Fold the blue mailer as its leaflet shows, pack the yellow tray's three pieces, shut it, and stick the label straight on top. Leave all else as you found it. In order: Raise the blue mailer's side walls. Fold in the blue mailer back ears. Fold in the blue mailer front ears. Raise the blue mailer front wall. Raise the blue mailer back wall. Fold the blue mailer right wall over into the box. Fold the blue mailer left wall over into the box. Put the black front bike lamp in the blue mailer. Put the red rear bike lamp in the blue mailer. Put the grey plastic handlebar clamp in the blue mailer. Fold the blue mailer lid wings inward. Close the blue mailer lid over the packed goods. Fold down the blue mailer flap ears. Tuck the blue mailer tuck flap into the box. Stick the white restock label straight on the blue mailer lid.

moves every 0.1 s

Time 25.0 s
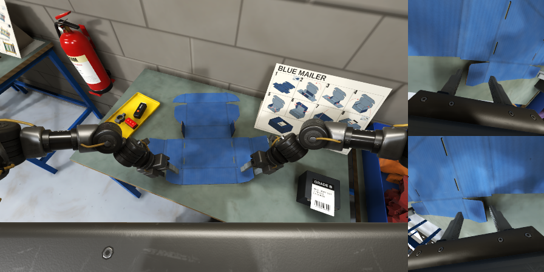C558 R548679319453588498588547503060e629589297 L468680316547588501588453503060e382592301 E500558

R485499501 L515499503501500493500
R481487501 L520487503
R481479500500500501489 L519480500500500500489
R474478499 L525477500500500500500
R467483498500500500480 L533482499500500500480e524497521
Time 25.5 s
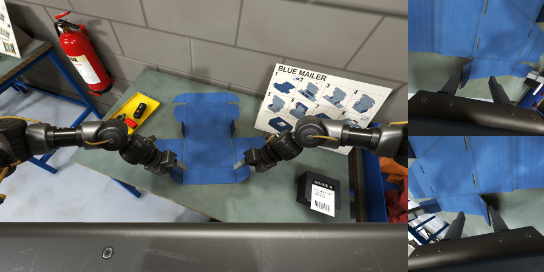C558 R537672318450586498586550503045e627589299 L479672317550587502587450502053e385592303 E500558

R461495499 L539495501
R459506500500500500495e468512519 L541507502500500500489
R464516499 L536516501
R472519499 L528519500
R481520498 L518519499
